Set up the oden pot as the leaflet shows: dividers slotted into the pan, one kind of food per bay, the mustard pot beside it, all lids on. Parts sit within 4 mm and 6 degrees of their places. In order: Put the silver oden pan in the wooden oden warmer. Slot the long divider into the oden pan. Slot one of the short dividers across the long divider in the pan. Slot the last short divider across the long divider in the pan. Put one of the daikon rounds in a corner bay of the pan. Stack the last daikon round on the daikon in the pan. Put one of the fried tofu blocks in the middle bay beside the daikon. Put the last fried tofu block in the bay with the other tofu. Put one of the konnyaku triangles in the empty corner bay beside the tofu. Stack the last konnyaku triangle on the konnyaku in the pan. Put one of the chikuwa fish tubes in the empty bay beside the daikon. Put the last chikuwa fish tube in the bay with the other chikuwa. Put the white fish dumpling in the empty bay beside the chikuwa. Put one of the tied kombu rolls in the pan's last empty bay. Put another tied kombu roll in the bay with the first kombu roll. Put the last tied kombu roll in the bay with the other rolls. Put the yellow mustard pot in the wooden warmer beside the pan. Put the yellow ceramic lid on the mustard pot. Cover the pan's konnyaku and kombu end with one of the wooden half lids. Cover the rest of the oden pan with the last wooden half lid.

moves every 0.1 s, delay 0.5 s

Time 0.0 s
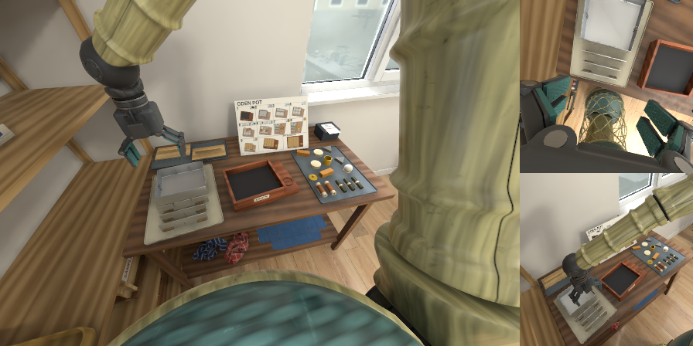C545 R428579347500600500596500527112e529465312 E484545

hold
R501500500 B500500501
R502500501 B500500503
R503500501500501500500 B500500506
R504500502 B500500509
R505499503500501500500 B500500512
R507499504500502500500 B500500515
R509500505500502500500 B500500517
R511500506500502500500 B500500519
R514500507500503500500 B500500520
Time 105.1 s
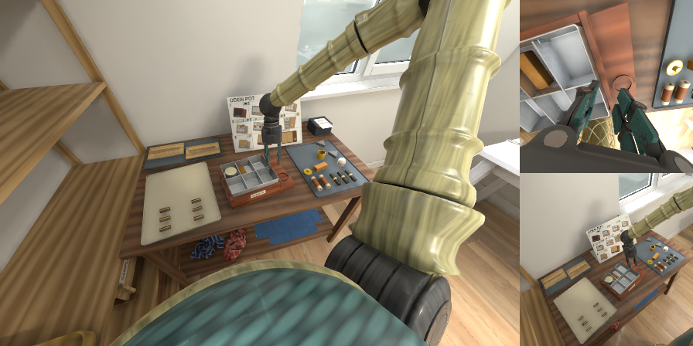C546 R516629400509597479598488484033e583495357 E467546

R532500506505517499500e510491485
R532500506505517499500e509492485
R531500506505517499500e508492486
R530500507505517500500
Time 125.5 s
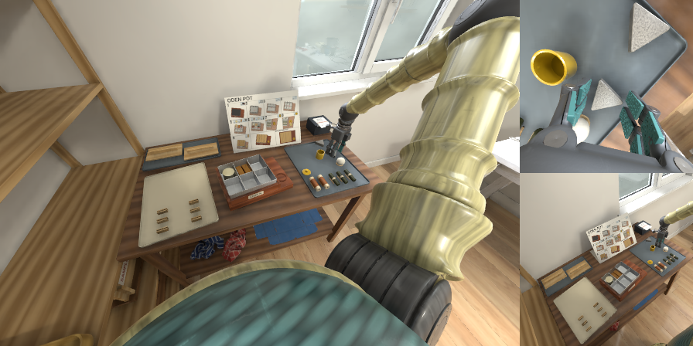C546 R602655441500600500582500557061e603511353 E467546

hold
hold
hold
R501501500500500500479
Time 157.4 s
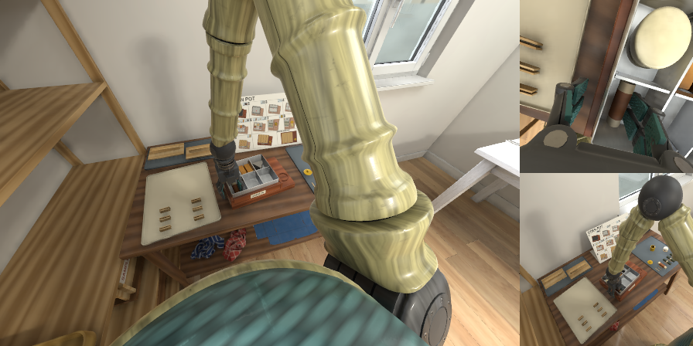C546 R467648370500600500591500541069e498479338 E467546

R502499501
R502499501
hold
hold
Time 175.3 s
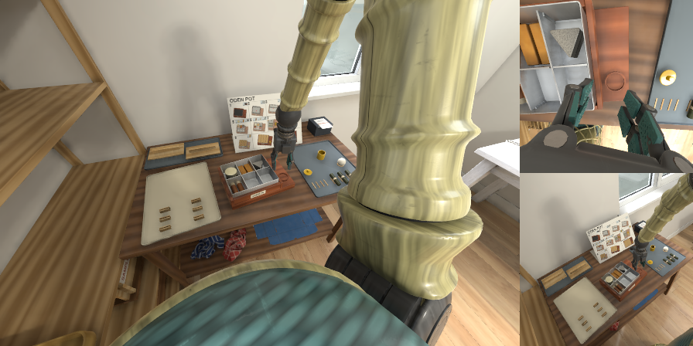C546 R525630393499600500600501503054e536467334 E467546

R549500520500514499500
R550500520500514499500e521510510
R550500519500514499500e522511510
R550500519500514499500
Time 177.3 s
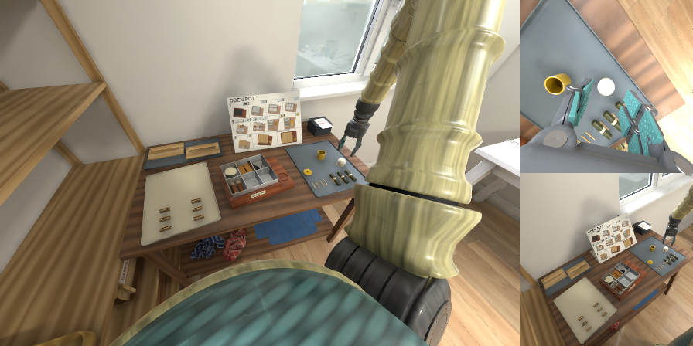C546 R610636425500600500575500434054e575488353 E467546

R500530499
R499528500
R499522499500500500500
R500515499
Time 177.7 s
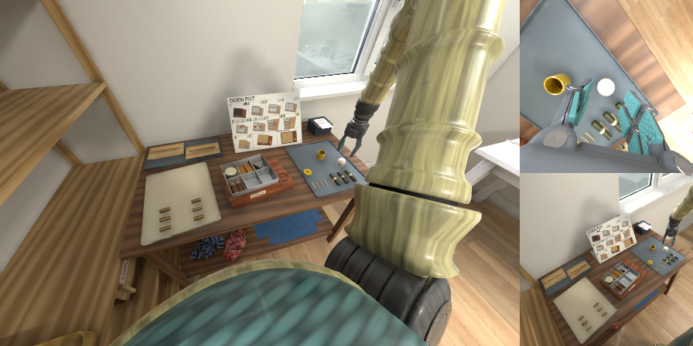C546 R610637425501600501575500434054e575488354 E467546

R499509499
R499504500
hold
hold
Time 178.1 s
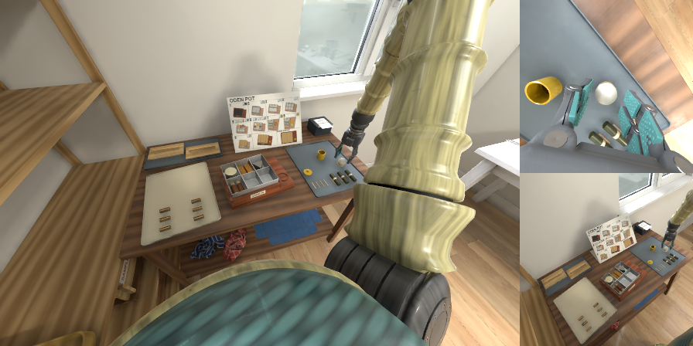C546 R610648425499600500574500433054e578495359 E467546

hold
hold
hold
R499499499
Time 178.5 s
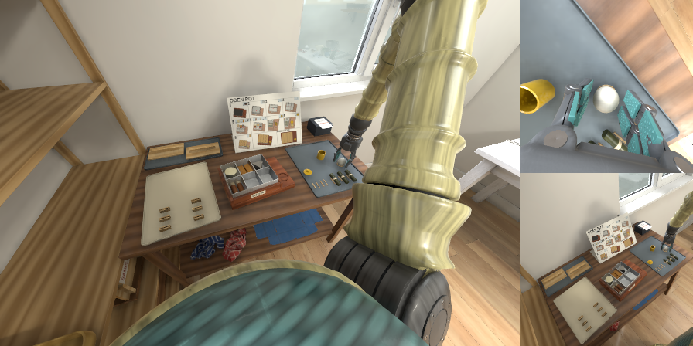C546 R610655425499600500574500433055e579499362 E467546

hold
hold
hold
R500499500500500500480
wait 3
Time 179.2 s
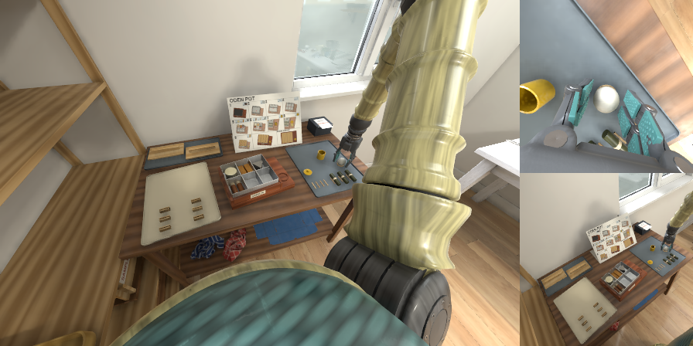C546 R610655425499600500574501433055e579498362 E467546

hold
hold
R499495499
R499487499
R498475499
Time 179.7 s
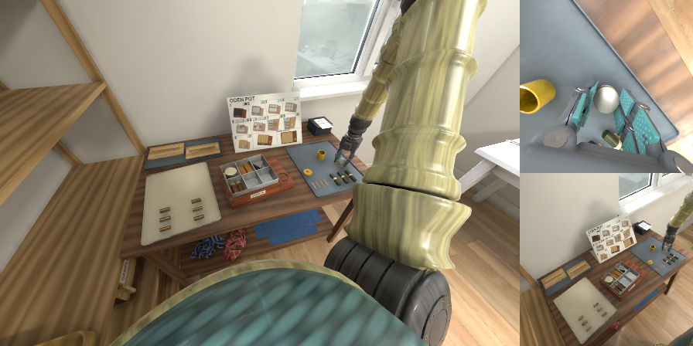C546 R610655425499600500574501433039e579499361 E467546

R496463498
R490457496500502500500
R481456492499503500500
R472460489499504500500
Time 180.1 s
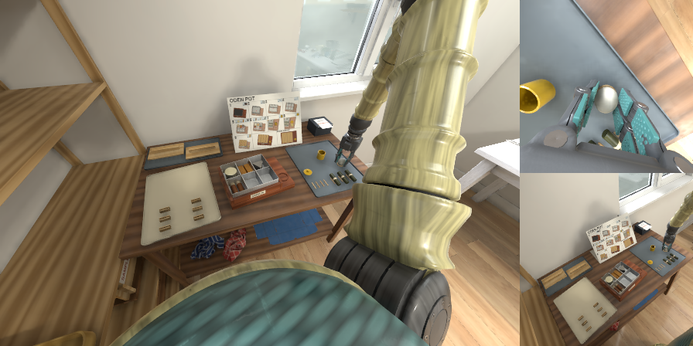C546 R610654425499600500574501433036e579498361 E467546

R464468485500504500500
R458477483500505500500
R456485483499505500500
R454492483499505500500e467485487
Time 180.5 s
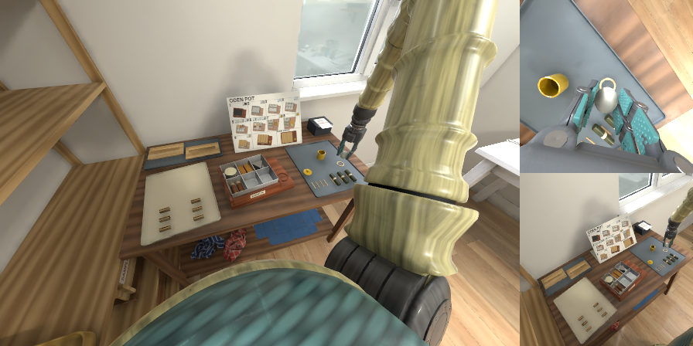C546 R607640424499600500574501432036e574489354 E467546

R452495482499505500500e469488488
R452497481499505500500e467490489
R452499481500505500500e467491489
R452500481500505501500e468492489
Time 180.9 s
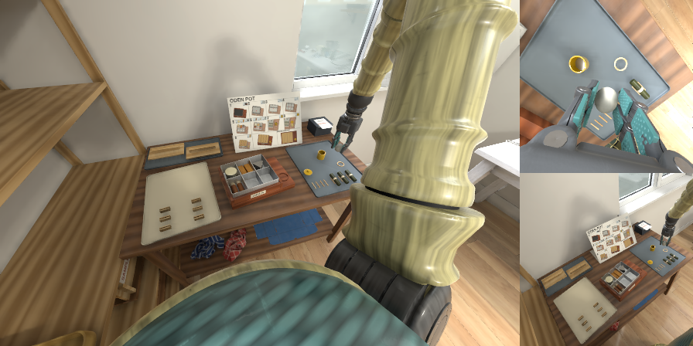C546 R593625418499600501569501428036e561477346 E467546

R453500481500505501500e468494488
R453500482500505500500
R452500482499505500500
R452500481499504501500
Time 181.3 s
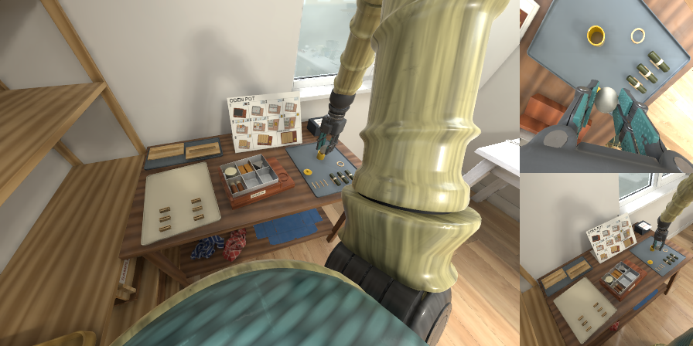C546 R572623411500600500563500422036e545471340 E467546

R453501481500504501500
R453500482500505501500
R452500482500505501500
R452500482500505501500
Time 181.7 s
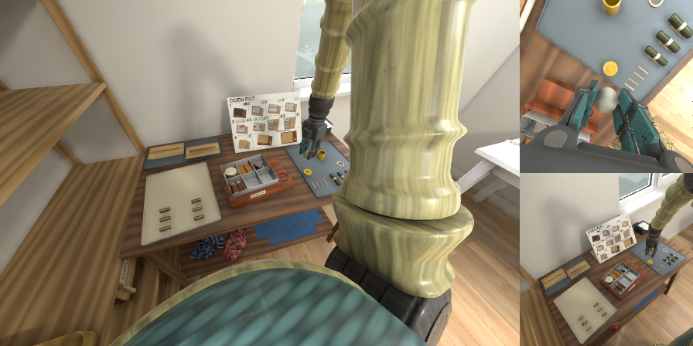C546 R550623403500600500557500418036e529468335 E467546

R453500481499505501500
R453500482499505501500
R452501482500504500500
R455505483500503500500
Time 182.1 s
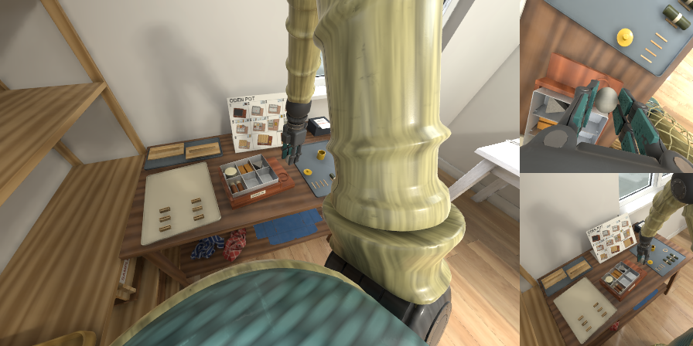C546 R532624395500600500552500414036e513466328 E467546

R461511485500502501500
R473515490
R488515496
R496511499
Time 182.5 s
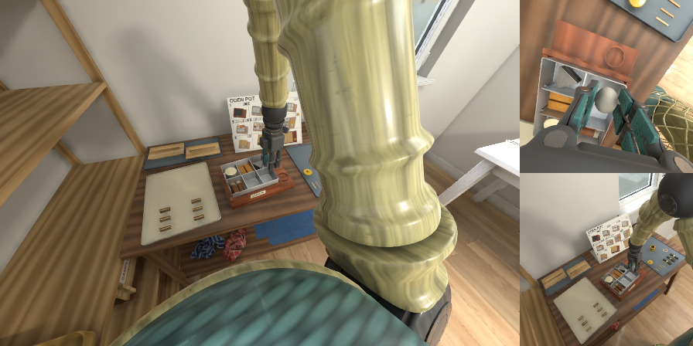C546 R508624386500600499544499410036e498467319 E467546

R499505499
hold
hold
hold
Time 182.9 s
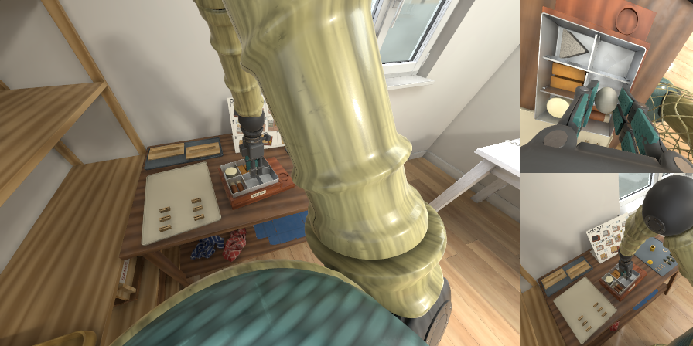C546 R492627380501600500541500409036e486470314 E467546

R500507501
R500514501
R500520501500501500500
R501523500
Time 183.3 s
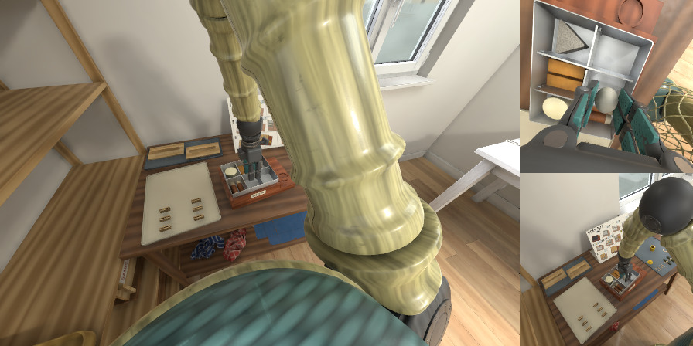C546 R490631379500600500541500409036e487471317 E467546

R501521499
R500517499
R499512499
R500508500
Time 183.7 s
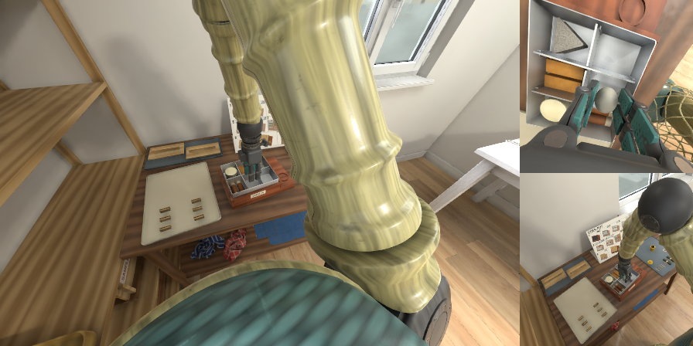C546 R490634380500600500541500409036e487472320 E467546

R500504500
hold
hold
R500500500500500500511
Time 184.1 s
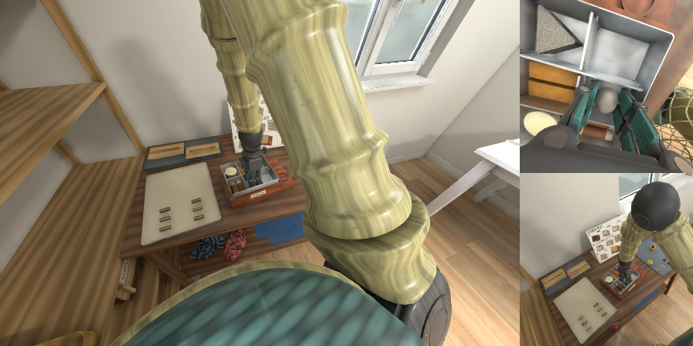C546 R490643380499600499540500408036e487477328 E467546

hold
hold
hold
R500495499
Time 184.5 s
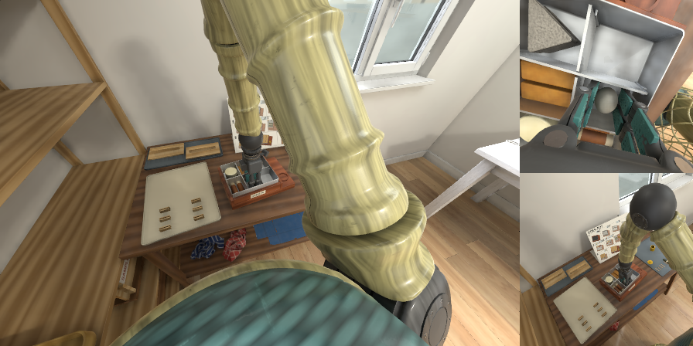C546 R490646380499600499540500408036e487478331 E467546

R500488500
R501478500
R503468500500499500500
R514467501500495500500
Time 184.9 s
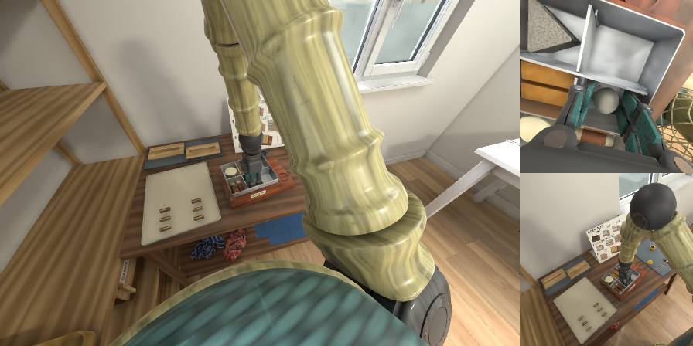C546 R490646380499600499540500408047e488478331 E467546

R531475504500489500500
R542487508500485500500
R544496508499484499500
R541500507500483499500
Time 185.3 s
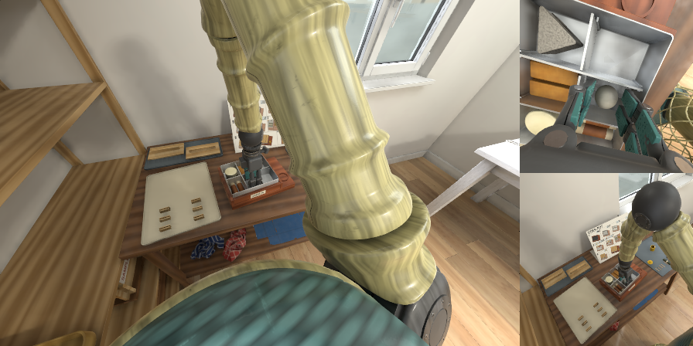C546 R491641380499600500540500408047e488475326 E467546

R540500506500482499500
R541501506500482500500
R542501507500482500500
R541501507500482499500
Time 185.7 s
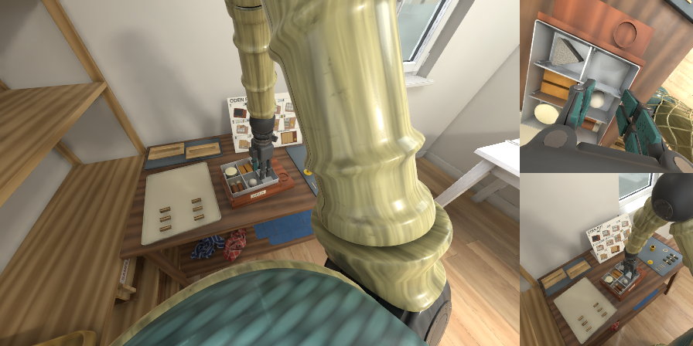C546 R503630382499600500553501415047e499468322 E467546

R540500506500482499500
R540500506501482499500
R541501507501482499500
R542501507500482499500
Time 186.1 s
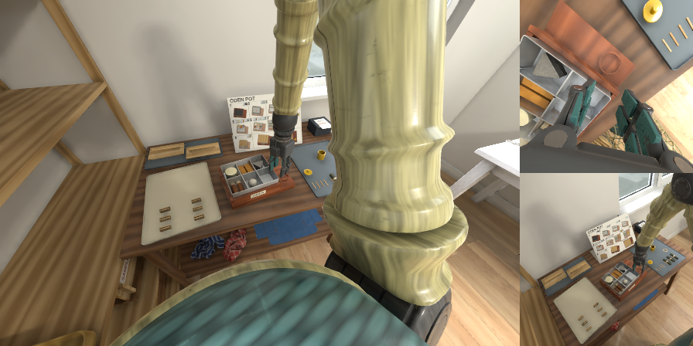C546 R521630385499600500574500433047e518466328 E467546

R541500506500482499500
R541500506500482499500
R541500507500483499500
R541500507500483500500
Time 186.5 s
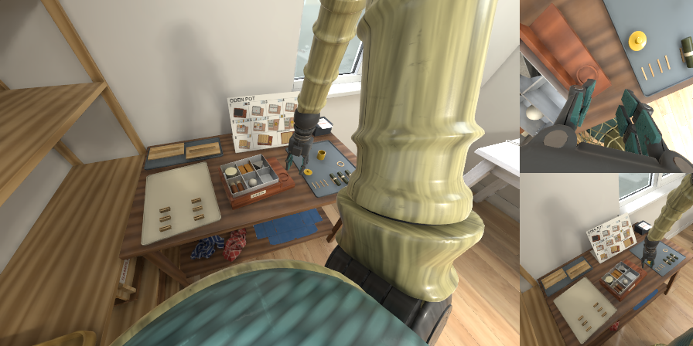C546 R540630388499600500590501456047e536465332 E467546

R541500507500482500500
R542501507501482499500
R542503507501483499500
R538510506500485499500
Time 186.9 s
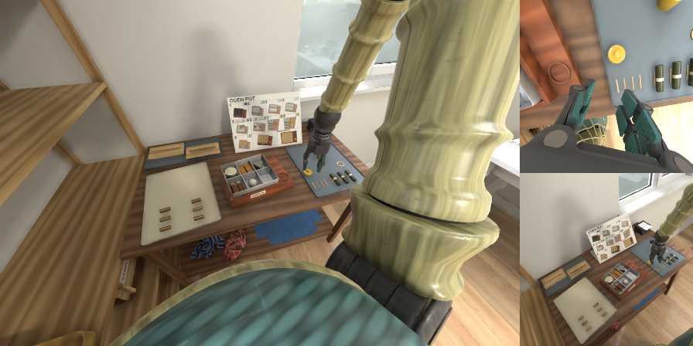C546 R559630390500600500599500483047e554467333 E467546

R532520505500489499500
R522524504500493499500
R510520502
R501513500
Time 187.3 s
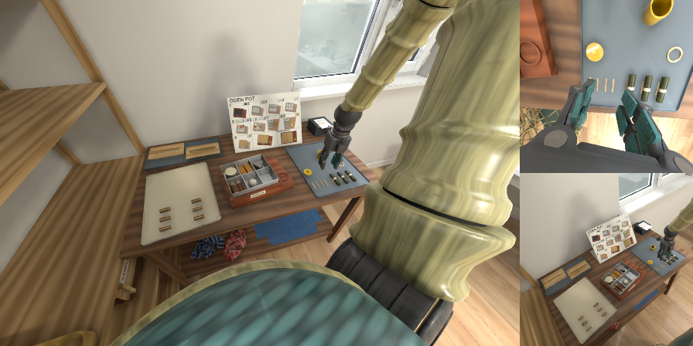C546 R575631393499600500600501507047e573469332 E467546

hold
R499500499
hold
hold
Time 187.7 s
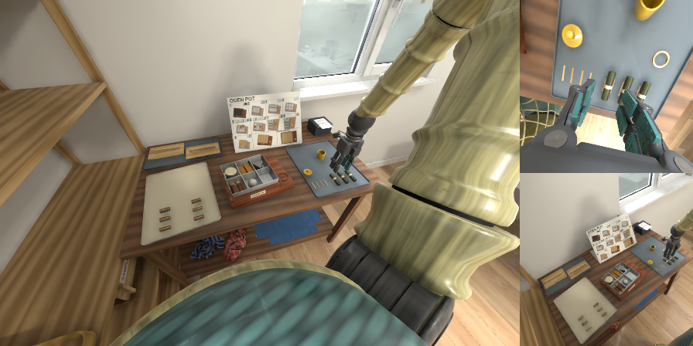C546 R592638395499600500596501528047e586477335 E467546

hold
R499508499500500500483
R499519498
R500527499
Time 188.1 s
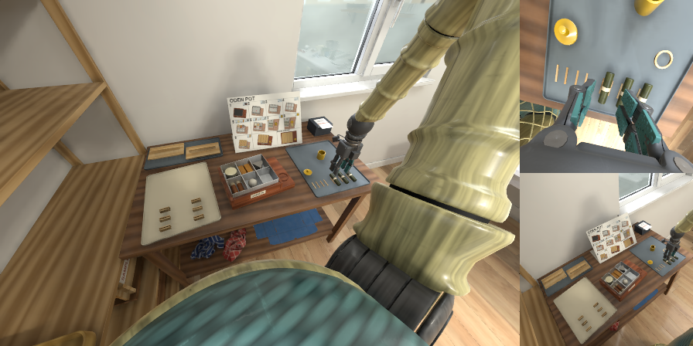C546 R592642396500600500596500528047e587479338 E467546

R500528500
R499522500
R499514499
R500506499501500500500
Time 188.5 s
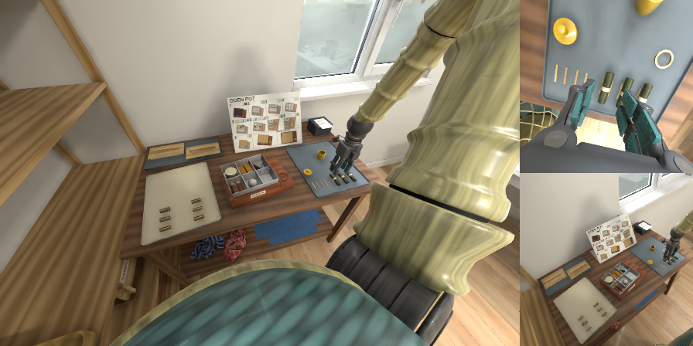C546 R592643396500600500596500528046e587479339 E467546

hold
hold
hold
R499499500500500500485
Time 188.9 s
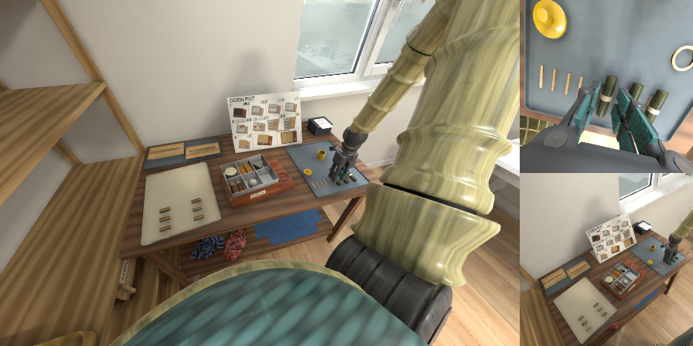C546 R592655395500600499596500528030e587487347 E467546

hold
hold
hold
R500495499
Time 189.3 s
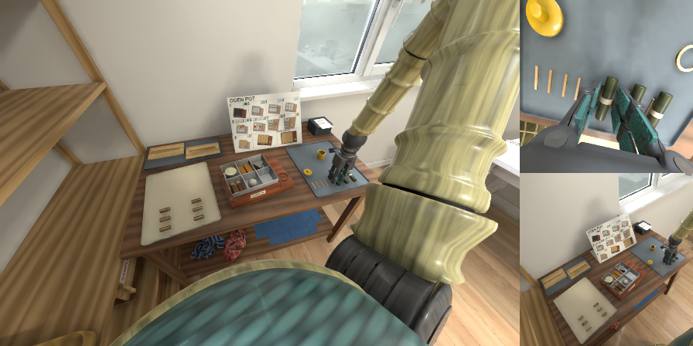C546 R592657395500600500596500528030e587488348 E467546

R500486499
R498475499
R496463499
R489457499500499500500
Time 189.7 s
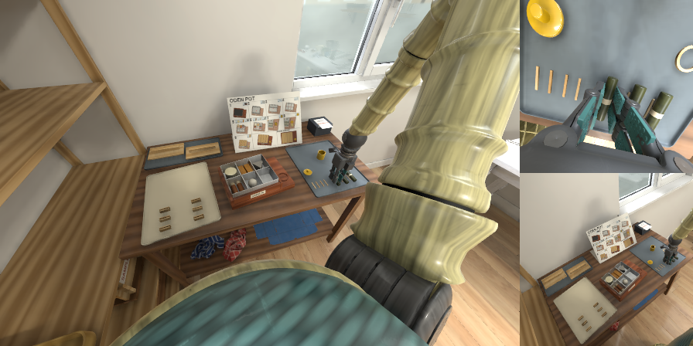C546 R592657395500600500596500528017e587488348 E467546

R479456497500498500500e487472470
R468461496500498500500e481475474
R459470496499498500500e475480482
R453479495499498500500e471484489
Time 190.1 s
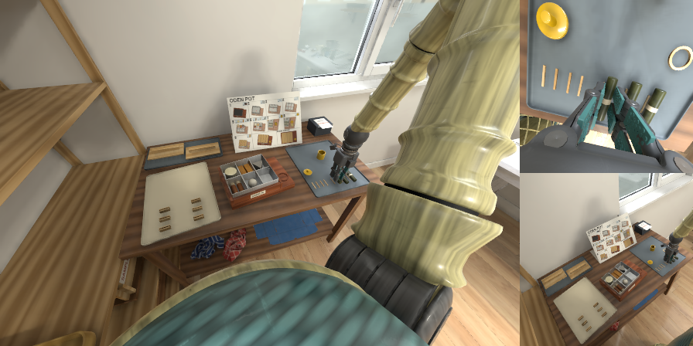C546 R592651395500600500596500528017e587484344 E467546

R450486495500497500500e470488494
R448492494
R447496494500498501500
R447499495500497501500
